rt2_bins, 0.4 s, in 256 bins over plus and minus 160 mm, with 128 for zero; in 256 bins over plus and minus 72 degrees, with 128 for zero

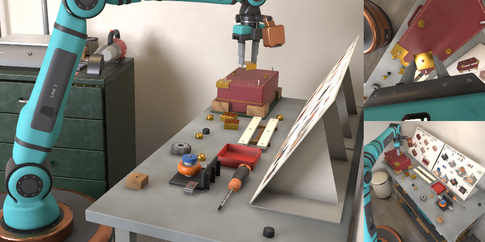R 394 674 978, 0 -1 -100, 21 98 -1, 44. Camera 1404 -649 1329, -67 67 -33, 70 71 1

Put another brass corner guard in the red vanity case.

0 123 213 123 128 128 166 175
